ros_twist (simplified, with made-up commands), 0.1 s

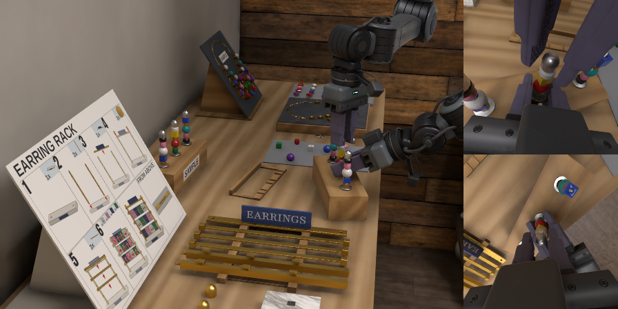R 247 77 142, 1 0 -100, -68 -74 0, 24. L 247 77 75, 83 -26 -50, -30 -95 0, 26. Base. Camera 364 1515 655, 8 -93 -36, -100 -9 1

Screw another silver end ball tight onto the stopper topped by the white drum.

right_twist: {linear: {x: 0.000, y: 0.000, z: 0.000}, angular: {x: 0.01, y: 0.01, z: 2.19}}
right_gripper: {position: 0.024}
left_twist: {linear: {x: 0.000, y: 0.000, z: 0.000}, angular: {x: 0.00, y: 0.00, z: 0.00}}
left_gripper: {position: 0.000}
cmd_vel: {linear: {x: 0.000, y: 0.000}, angular: {z: 0.00}}
